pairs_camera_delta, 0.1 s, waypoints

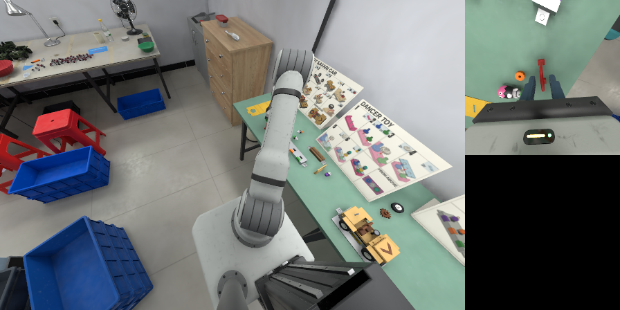R 239 -192 974, 0 56 83, -64 64 -43, 29. Base. Camera 757, 0 -56 -83

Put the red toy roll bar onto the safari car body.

position x=+0 y=+0 z=+0 grip=-27 | base forward=+0 left=+0 turn_left=+0.0
